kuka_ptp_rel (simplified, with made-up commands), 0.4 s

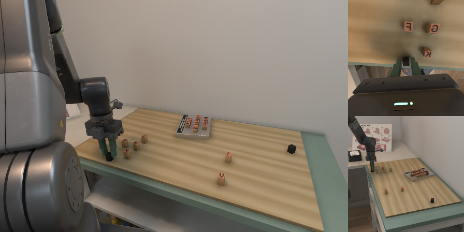R joints -27 40 110 0 30 32, 423 115 40, 0 0 -100, -8 -100 0, 25. Torso joints 497. Camera -87 -232 423, 89 20 -41, 20 -98 -4

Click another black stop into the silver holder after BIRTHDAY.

PTP_REL {A1 -0.03, A2 0.17, A3 -0.16, A4 0.00, A5 0.00, A6 0.04}
GRIP(0.0)
